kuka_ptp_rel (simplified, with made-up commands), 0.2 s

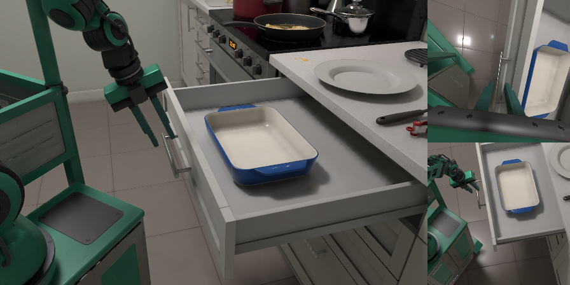R joints -78 7 25 139 22 22 -43, 289 360 668, 24 25 -94, 67 66 35, 32. Camera 769 -245 1108, -42 75 -51, 87 49 0

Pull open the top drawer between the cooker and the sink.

PTP_REL {A1 0.92, A2 -4.36, A3 0.28, A4 -1.69, A5 -1.50, A6 5.71, A7 -1.37}
GRIP(71.6)
